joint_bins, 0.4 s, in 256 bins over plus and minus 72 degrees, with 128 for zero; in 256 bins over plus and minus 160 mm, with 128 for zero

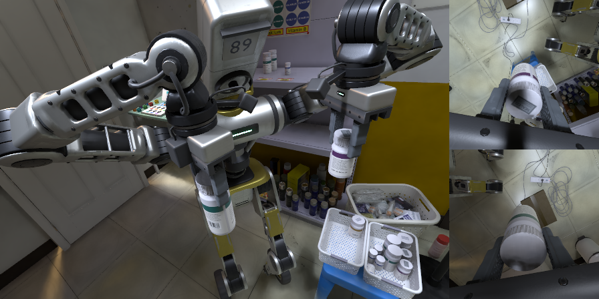R joints 134 38 -94 104 130 -104 -39, 340 -136 1202, 0 0 -100, 95 32 0, 51. L joints 131 38 -90 104 -52 105 -24, 341 135 1202, 0 0 -100, -100 9 0, 42. Torso joints 407. Base. Camera 615 -160 1448, -83 18 -53, 30 94 -15

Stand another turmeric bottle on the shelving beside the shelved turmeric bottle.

128 128 128 129 128 128 129 96 128 128 128 129 128 128 128 75 128 112 128 132
